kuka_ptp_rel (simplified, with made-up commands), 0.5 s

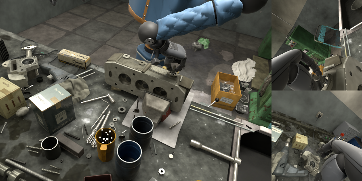R joints 106 0 -106 85 -112 74 -89, 524 79 366, 0 0 -100, 100 0 0, 96, tips 17 -13 122, 29 106 123, 6 107 125, -18 107 121. L joints 73 74 -104 109 -80 103 12, 219 422 185, -25 -19 -95, 92 -35 -17, 1, tips 15 -35 123, 25 -60 124, 6 -45 64, -13 -42 57. Torso joints 505. Camera 712 892 647, -42 -61 -68, -87 49 9

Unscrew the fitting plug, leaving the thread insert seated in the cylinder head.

R: PTP_REL {A1 -0.05, A2 0.02, A3 -0.01, A4 -0.11, A5 0.01, A6 -0.07, A7 -0.11}
L: PTP_REL {A1 -5.88, A2 13.39, A3 3.77, A4 -6.40, A5 23.60, A6 -20.01, A7 17.85}
L: GRIP(0.0)
